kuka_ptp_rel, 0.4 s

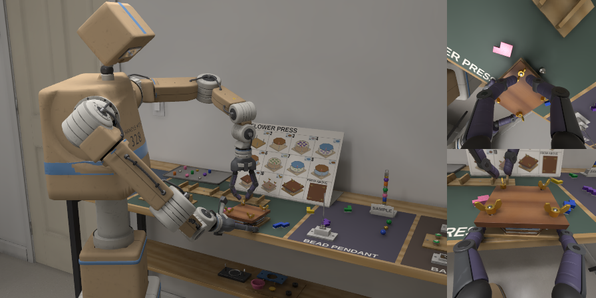R joints 44 3 -108 68 23 -18 148, 406 133 11, 54 75 -38, 81 -58 0, 118, tips 0 -68 146, 0 67 147. L joints 92 25 -111 85 -70 3 -17, 427 235 79, 0 0 -100, 98 22 0, 14, tips 0 15 146, 0 -15 147. Torso joints 597. Base. Camera 336 -1414 692, 1 97 -26, 100 -1 -1

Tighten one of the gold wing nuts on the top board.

R: PTP_REL {A1 0.38, A2 0.32, A3 0.09, A4 1.03, A5 -0.17, A6 -0.63, A7 -0.07}
R: GRIP(103.0)
L: PTP_REL {A1 0.55, A2 -0.22, A3 -0.12, A4 0.19, A5 -0.45, A6 0.35, A7 51.24}
L: GRIP(13.6)
SET_torso({t1 -3.3})
